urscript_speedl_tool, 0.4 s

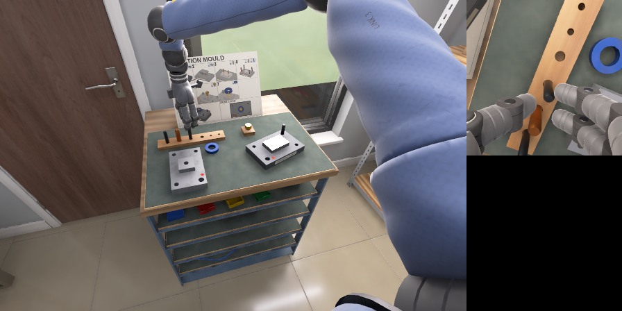R -185 507 726, 0 100 0, 55 0 -84, 17, tips 0 -20 177, 15 20 178, -15 20 178. Camera 618, 0 69 72, 100 0 0

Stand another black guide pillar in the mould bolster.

speedl(in_tool([0.003, -0.001, 0.087, 0.00, 0.00, 0.00]), a=5)
rq_move(252)
set_thumb([0.000, 0.015, 0.000])
set_index([0.000, -0.012, 0.000])
set_middle([0.000, -0.012, 0.000])
